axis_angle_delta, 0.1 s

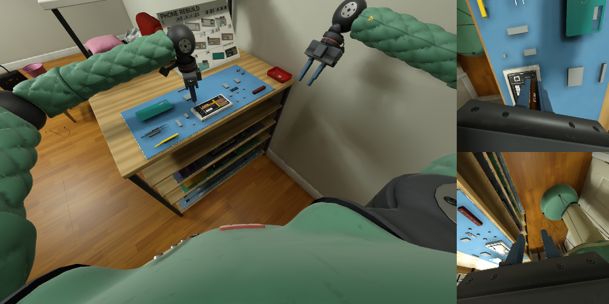R 614 -455 157, -21 45 -87, -91 -41 0, 34. L 712 -9 87, -1 1 -100, 100 5 0, 12. Base. Camera 131 -21 505, 54 -13 -83, -24 -97 0

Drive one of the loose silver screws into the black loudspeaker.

right position: 0.0 0.0 0.0
left position: -0.1 0.1 -0.2; rotation: -0.68 -0.39 -0.63 0.8; gripper: 0.0
base: 0.0 0.0 0.0
